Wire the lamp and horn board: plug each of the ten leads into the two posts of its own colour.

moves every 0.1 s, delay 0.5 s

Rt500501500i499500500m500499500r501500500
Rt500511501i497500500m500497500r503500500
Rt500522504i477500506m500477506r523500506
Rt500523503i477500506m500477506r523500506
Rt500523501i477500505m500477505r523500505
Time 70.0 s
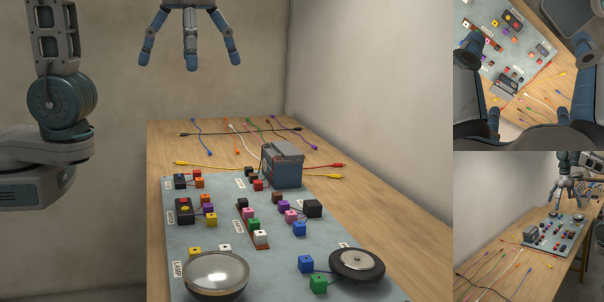C519 R482523459500600500488500599160t500407658i593500658m500593658r407500658e413479463

Rt500518498i476500503m500476503r524500503
Rt500516496i476500501m500476501r524500501
Rt500509497i476500500m500476500r524500500
Ri477500498m500477498r523500498
Ri477500496m500477496r523500496
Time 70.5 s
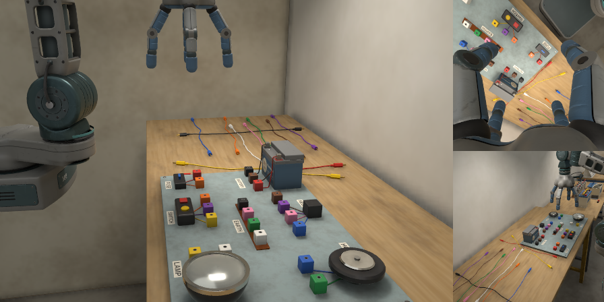C519 R482523459500600500488500599119t500433661i571500663m500571663r429500663e413479463

Ri482500496m500477495r518500496
Ri487500495m500478493r513500495
Ri491500496m500479492r509500496
Ri495500497m500479490r505500497
R500497500m500480489
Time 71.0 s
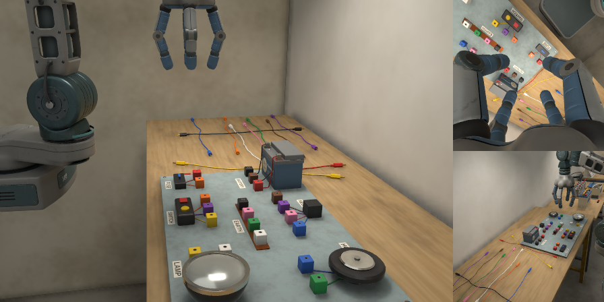C519 R482523459500600500488500599069t500448657i537500663m500537663r463500663e413479463

R500491500m500481487e500491500
R500485500m500482486e499483500
R500484500m500483485e499482500
R500490500m500487486e500489500
Rm500491489
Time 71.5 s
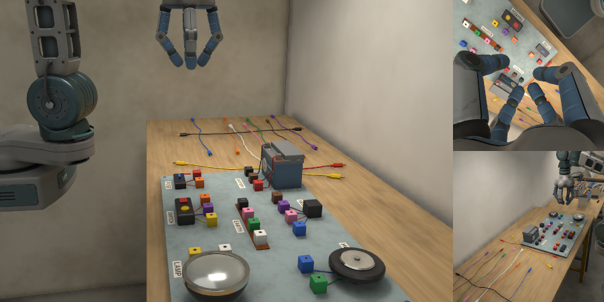C519 R482522459500600500488500599037t500448657i522500658m500505651r478500658e413479463

Rm500495491
Rm500497492
Rm500498493
Rm500498493
Rm500499493 B501500503
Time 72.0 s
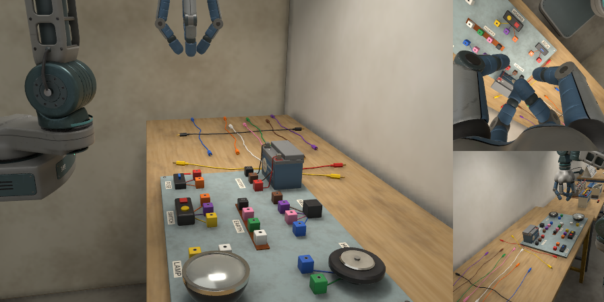C519 R482517459500600500488500599014t500448657i522500657m500482631r478500657e413472463

Rm500499493 B502500511
Rm500499493 B504500522
R500500501m500499492 B506500534
B509500545
R500500501 B511501554
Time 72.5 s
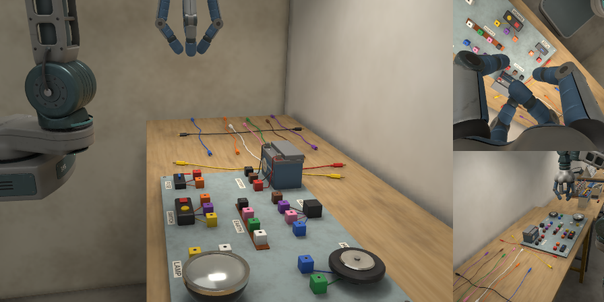C519 R482516459500600500487500599010t500448657i522500657m500478620r478500657e413472463

Rm500500498 B512501562
R500500501 B513501567
B514501571
R500500501 B515501574
B515501576
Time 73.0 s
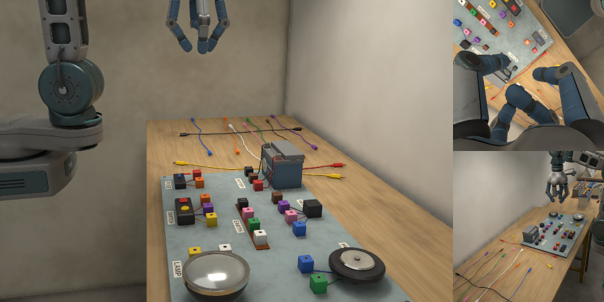C519 R487517477500600500473500596009t500448657i522500657m500477611r478500657e418472471

B515501576
B514501573
B514501568
B513501562
B511501555
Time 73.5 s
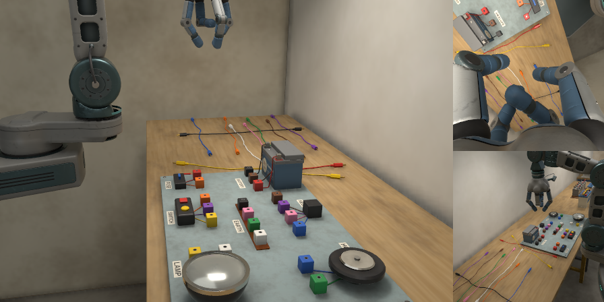C519 R489517511500600500450500587009t500448657i522500657m500477610r478500657e423472486

B509501547
R500499499 B507501537
R501500499 B505501525
B503500514
R501500498 B501500503
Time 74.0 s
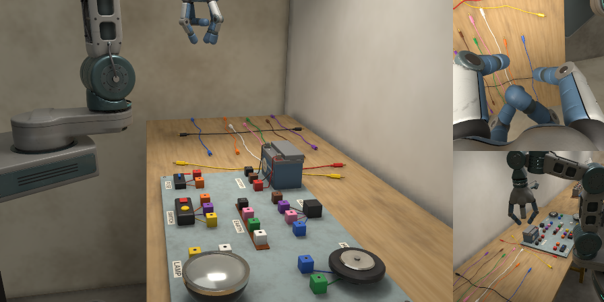C519 R481517549500600500428500569009t500448657i522500657m500477610r478500657e425472508

B502500491
B504500478
B506500466
B509500456
R500500499 B511500447
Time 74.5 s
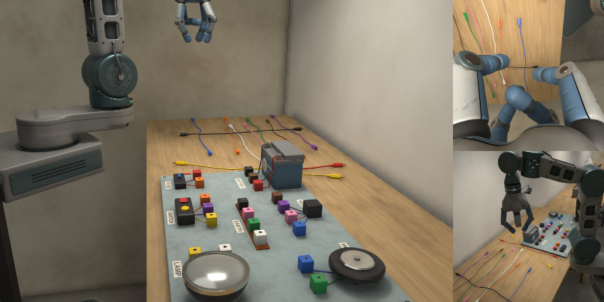C519 R476517559500600500422500563009t500448657i522500657m500477610r478500657e424472514

B512500438
R501500499 B513499431
B515499426
B516499424
B516499424
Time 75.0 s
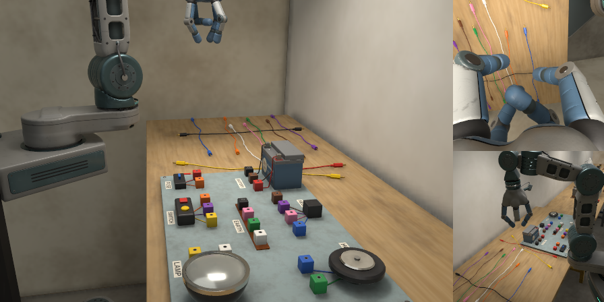C519 R488517548500600500431500573009t500448657i522500657m500477610r478500657e430472510

B515499424
B514499427
B513499432
B512499440
B511500449
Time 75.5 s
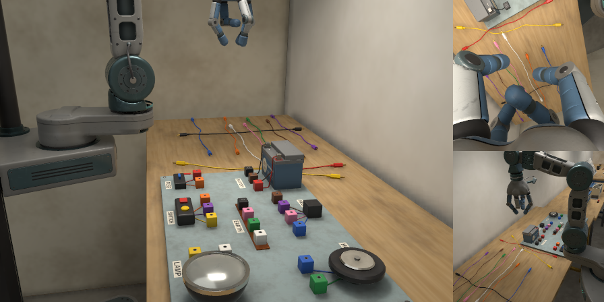C519 R508517520500600500454500589009t500448657i522500657m500477610r478500657e442472500

B509500459
B507500469
B504500481
R500500501 B501500493
R499499502
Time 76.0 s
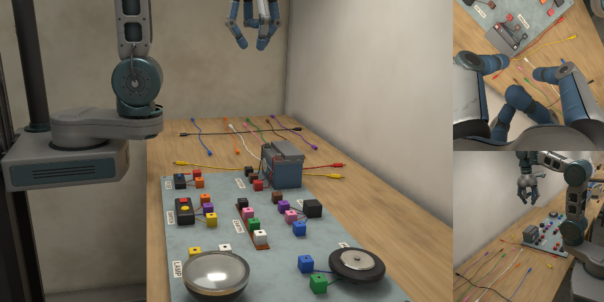C519 R518517492500600500477500597009t500448657i522500657m500477610r478500657e449472489

hold
R500500500
hold
hold
hold
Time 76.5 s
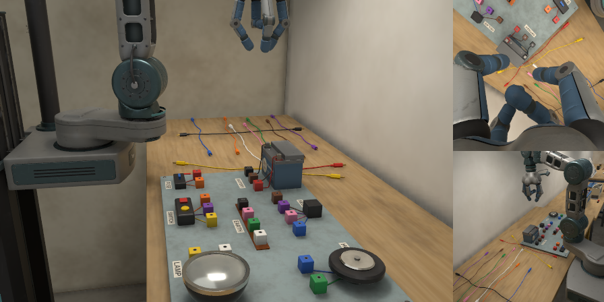C519 R519516485500600500484500599009t500448657i522500657m500477610r478500657e450472486

Re500500493
Re500500486
Re501500484
Re501500484
Re501500485
Re502500485
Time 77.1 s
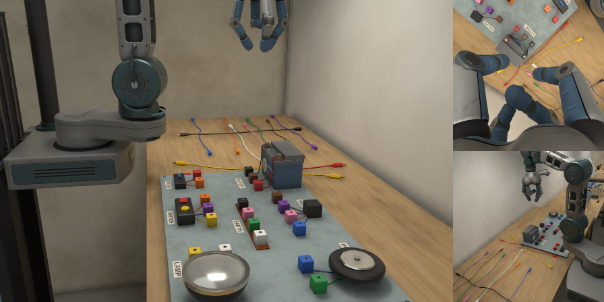C519 R519516485500600500483500599009t500448657i522500657m500477610r478500657e450472485

Re502501486
Re502501488
R501504503
R504509507
R507516514
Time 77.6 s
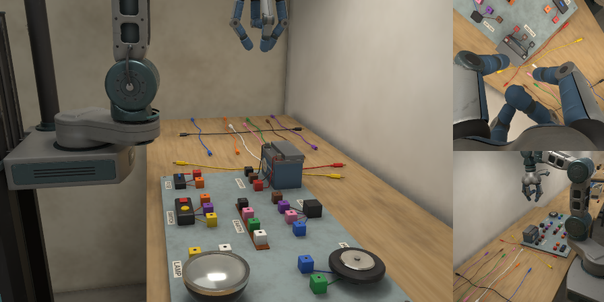C519 R519516485500600500483500599009t500448657i522500657m500477610r478500657e451472477

R509522519501499500500e508502502
R511524520e512503503
R511523518501500500500e518506505
R511522518501500500500e523513507
R511527522e525524512
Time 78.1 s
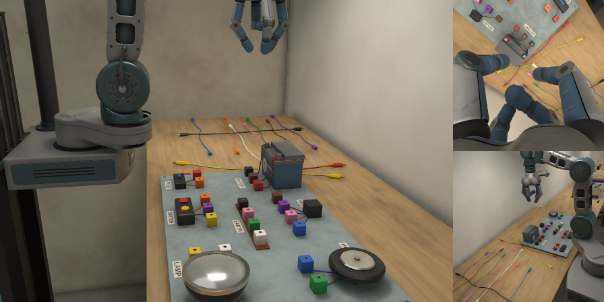C519 R520519487500600500483500599009t500448657i522500657m500477610r478500657e452473474

R513536528501499500500e527536519
R515542533
R516545533502499500500
R515547530
R514548527503500500500
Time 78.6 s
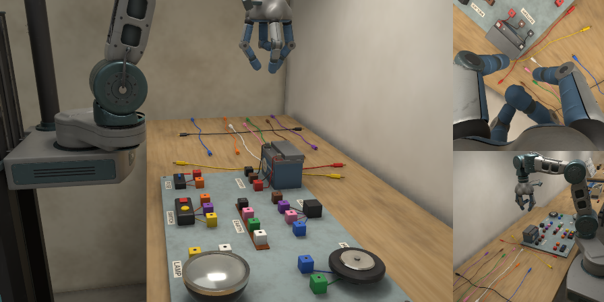C519 R526532497499600502482498598009t500448657i522500657m500477610r478500657e462479478

R513549525503499500500
R512549521503499500500
R510545517503500500500
R508539513503500500500
R506530510503500500500e511535509
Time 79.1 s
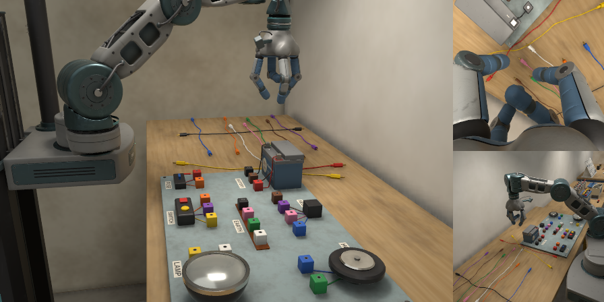C519 R534555513499600504481496598009t500448657i522500657m500477610r478500657e475504490

R504520506
R502511504
R501504501
hold
hold
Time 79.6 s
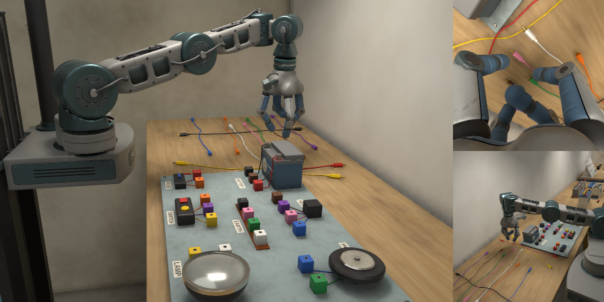C519 R539578523498600508480491598009t500448657i522500657m500477610r478500657e481529496

hold
R499506500
R500513500500499500500
R500520500
R500523499
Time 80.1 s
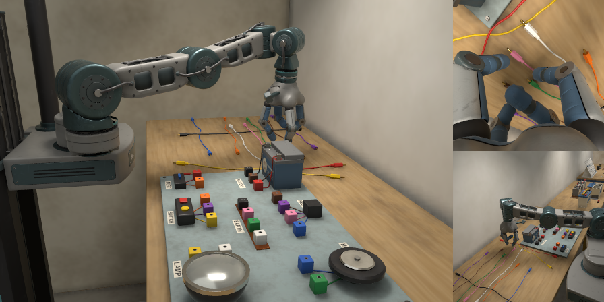C519 R540583524498600510480490598009t500448657i522500657m500477610r478500657e482532497

R499521499e509515509
R500515500501499500500e515508512
R500510502500499501500e510504508
R500506500e505502503
hold
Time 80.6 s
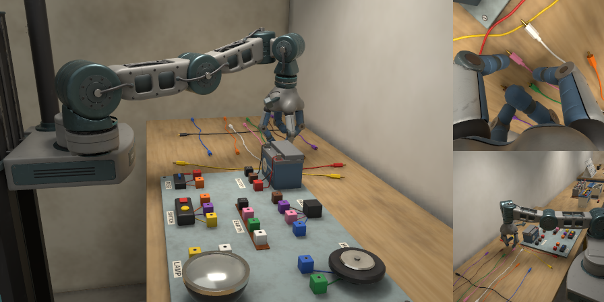C519 R540589524498600510479490597009t500448657i522500657m500477610r478500657e482539497

R500501500499500500500
hold
hold
hold
hold
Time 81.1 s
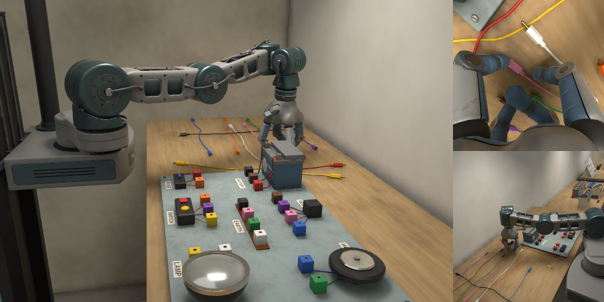C519 R540595524497599510479489597009t500448657i522500657m500477610r478500657e487542501

hold
R500495500
R500488500
R499479500e497482495
R499471500e494476494
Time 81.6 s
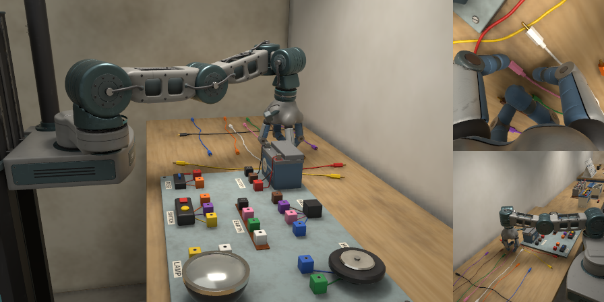C519 R540595524497600509479490597009t500448657i522500657m500477610r478500657e486542501

R500461500e492466492
R500453501e494457494
R500449500e497452496
R500451500
R500458500
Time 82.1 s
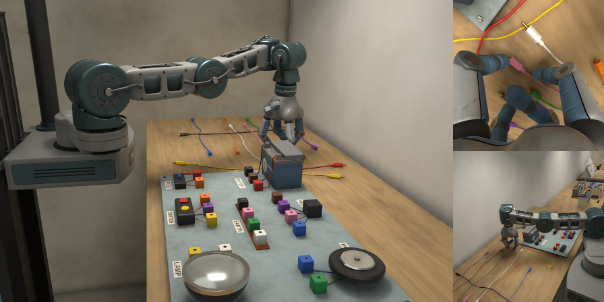C519 R540589524497600509479490597009t500448657i522500657m500477610r478500657e485534499

R500466500
R500476500
R500485500
R500492500
hold
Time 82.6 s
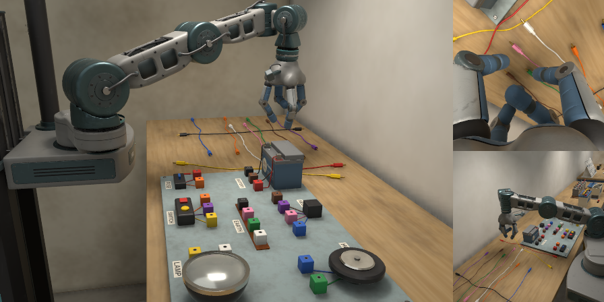C519 R540564524497600509479490597009t500448657i522500657m500477610r478500657e483511497

hold
hold
hold
R503499497
R507498493498500499500
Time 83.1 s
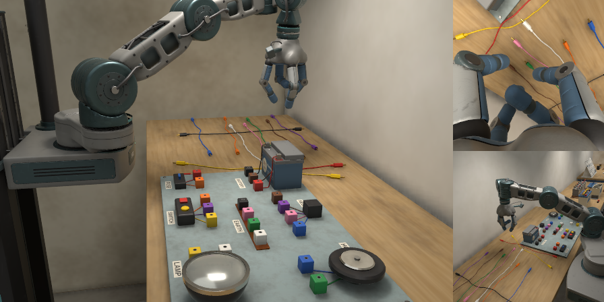C519 R540555524497600509479490597009t500448657i522500657m500477610r478500657e482504496

R511498489495500499500
R514497488494500499500e502484495
R517496486494500499500e503484492
R517496486494500498500e501480491
R515496489495499497500e499478493
R511498494e499479492
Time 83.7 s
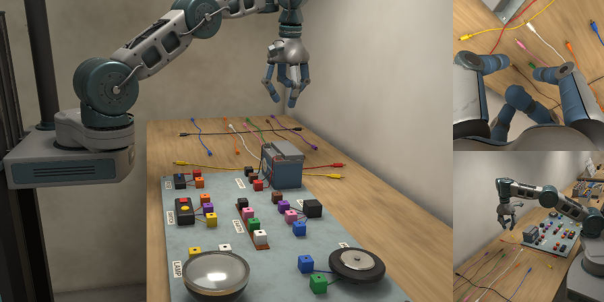C519 R542554521498600506479494597009t500448657i522500657m500477610r478500657e483502496

R505500499500499498500e496479492
R499502503502500499500e493480493
R492502509504500499500e491482494
R487502512506500500500e490484495
R482503513507500502500e490486497
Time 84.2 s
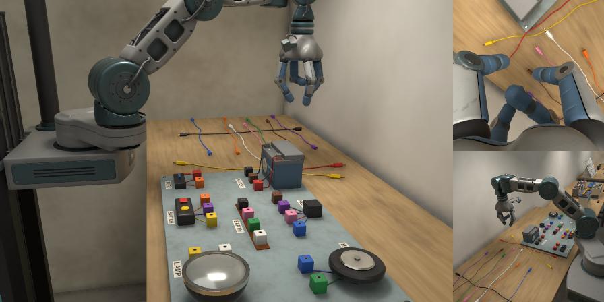C519 R550553515501600497478504597009t500448657i522500657m500477610r478500657e484491492

R481503514506500503500e491490498
R483502513506500503500e493492499
R487501508505501502500
R493500504
R498500501
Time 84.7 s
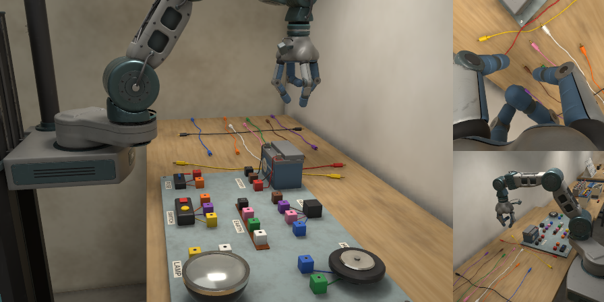C519 R546554520501600504478497597009t500448657i522500657m500477610r478500657e479482490

hold
R500500500
hold
hold
R500505500
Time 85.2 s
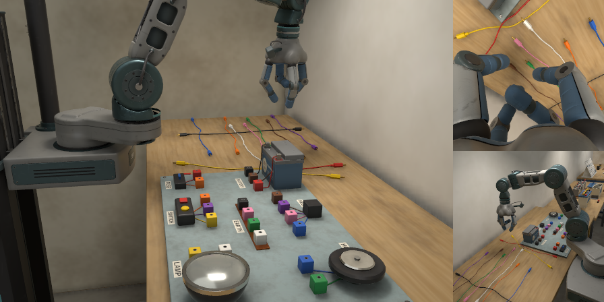C519 R540555524498599510479490597009t500448657i522500657m500477610r478500657e476479489

R500512500
R500520500
R500528499
R500536500
R500540500
R500538500500500500500
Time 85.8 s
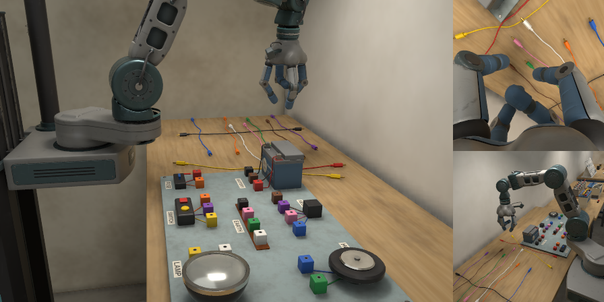C519 R540557524498599510479490597009t500448657i522500657m500477610r478500657e477479489

R500532499500501500500
R500523499
R500514500
R500507500
hold
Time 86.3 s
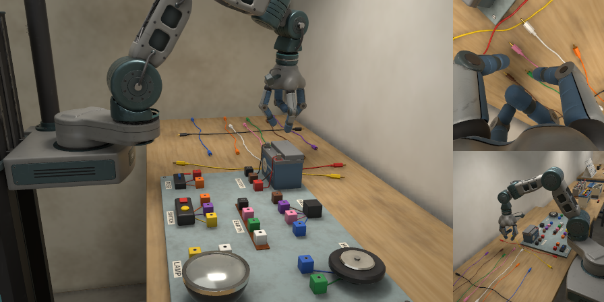C519 R540575524497599510479490597009t500448657i522500657m500477610r478500657e481483491

hold
hold
R499506500
R499512501
R500519501
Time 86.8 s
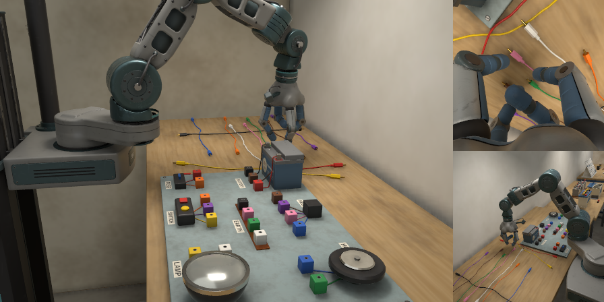C519 R540583524498599510479490597009t500448657i522500657m500477610r478500657e483484492

R500523501
R500521500
R500516500
R499513500
R500510500
R500506500
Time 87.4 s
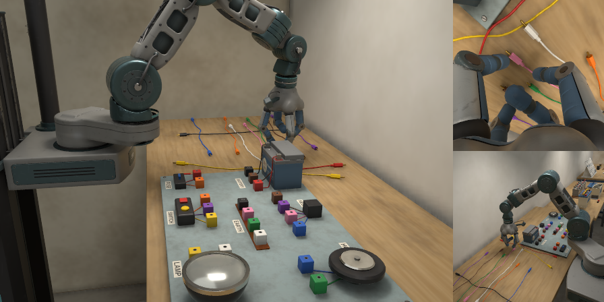C519 R540589524498599510479490597009t500448657i522500657m500477610r478500657e486487493

Rt500501500
hold
Rt500500501
Ri491500500r509500500
hold
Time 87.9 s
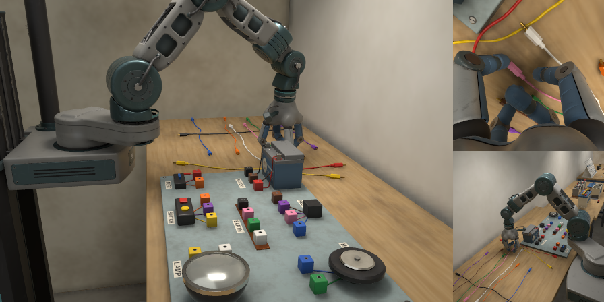C519 R540596524498599510479490597009t500448657i522500657m500477610r478500657e488489494

Rt500500501i491500500r509500500
Ri491500499r509500499
hold
Rt500500499i495500499r505500499
hold
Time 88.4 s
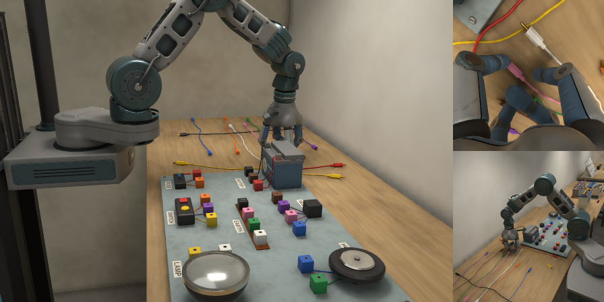C519 R540596524498600509479490597009t500449658i517500658m500477610r483500658e488489494

Rt500500498
hold
hold
Rt500500501
R500497500t500500503
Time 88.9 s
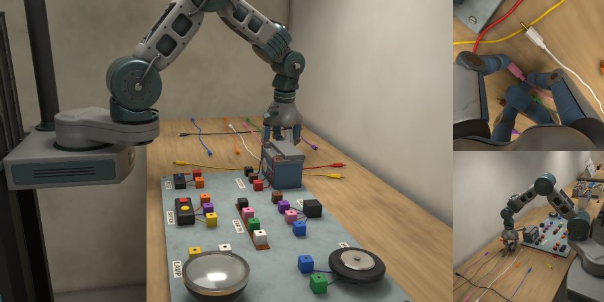C519 R540596524498600509479491597009t500449657i510500658m500477610r490500658e488489494

R500492500t500500504
R500484500
R500475500t500501500
R500474500t500500498
R500479500t500500498
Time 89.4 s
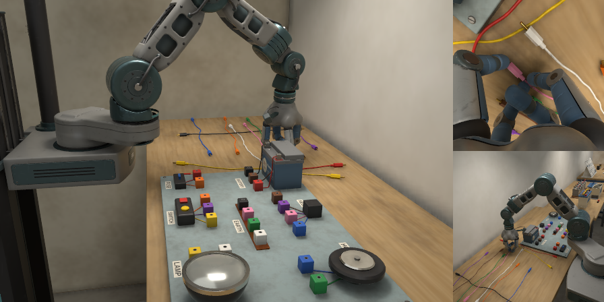C519 R540596524498600510479490597009t500448657i510500658m500477610r490500658e488488494

R500487500
hold
hold
hold
Rt500523500
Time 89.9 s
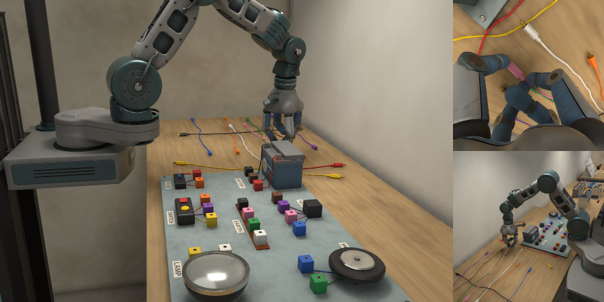C519 R540585524498599510479490597009t500448658i510500658m500477610r490500658e484485492

Rt500520502
Rt500520501
Rt500522498
Rt500525495
Rt500528492i497500498r504500497
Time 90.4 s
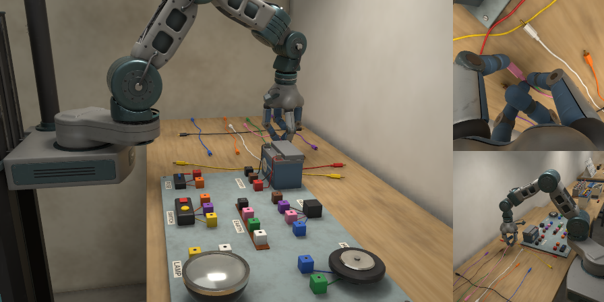C519 R540584524498599510479490597005t500453658i510500658m500477610r490500658e484484492

Rt500524489i494500496r507500495
Rt500513492i492500494r508500494
Rt500502496i490500493r510500493
Rt500492499i488500492r512500492
Rt500483502i485500492r514500492
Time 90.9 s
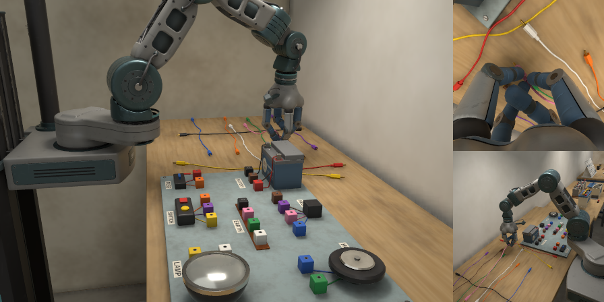C519 R540584524498599510479490597000t500486657i510500658m500477610r490500658e484484492

hold
R500499499t500497503i495500499r504500500
R498493498t500503502i494500499r506500500
R496486495499501500500i491500498r509500499
R493476492497503500500i488500496r511500497
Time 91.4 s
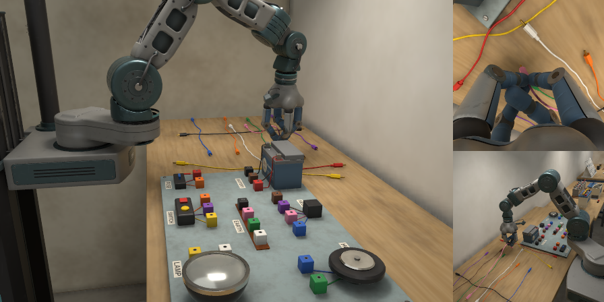C519 R540584524498599510479490597000t500483654i510500656m500477609r490500656e484484492

R490467488496505500500i486500492r512500494
R486457482496506499500r510500493
R482452476495506499500
R476454469495507499500
R471460464496507499500
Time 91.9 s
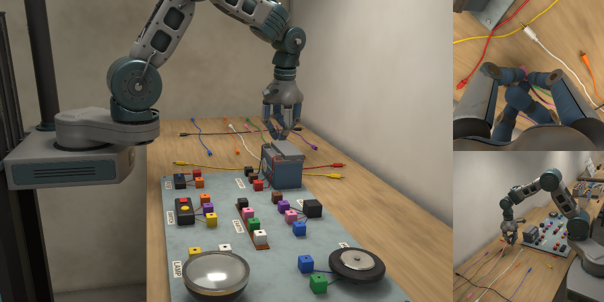C519 R538578522498600508481492598000t500479657i511500659m500477609r491500659e480482491

R467468459497507498500
R465475455497507498500
R463480453497507498500
R463482452498507498500
R462484452499507498500e453502473
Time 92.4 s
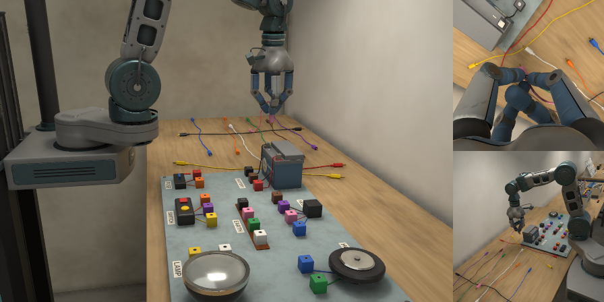C519 R527555508502600501493499600000t500479657i510500658m500477609r490500658e461474482

R463484452499507498500e454504475
R463484451498507498500
R466486450499507498500
R476493446501508499500
R490502443504509500500
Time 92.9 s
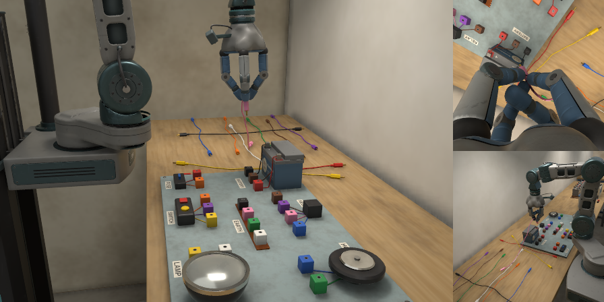C519 R508544484507600497506502600000t500479657i510500658m500477609r490500658e434473467

R512514449507509501500
R531524457510508502500
R542529464511507503500
R546531467511507503500
R548529469512506502500
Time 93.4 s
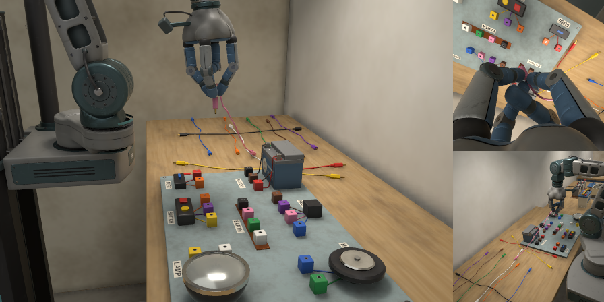C519 R494539456510599498520500598000t500479657i510500658m500477609r490500658e416475463

R548525471513505501500
R538518476511503500500
R527510484509502498500
R521505489508501497500
R520505489507501498500
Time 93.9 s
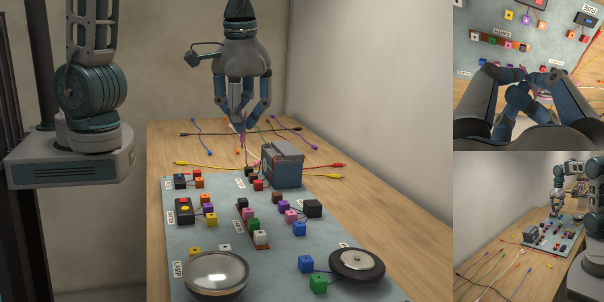C519 R514553437505598517533482593000t500479657i510500658m500477609r490500658e447475451

R516513489506501499500
R512523492505500499500
R508527496504500499500
R504530498
R501527500
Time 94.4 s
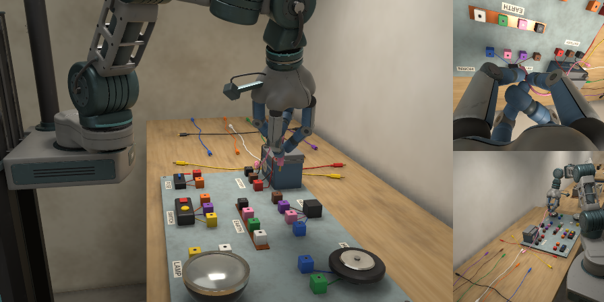C519 R529559427508594533537466587000t500480657i510500658m500477609r490500658e470489434

R499520500
R500512500
hold
hold
hold
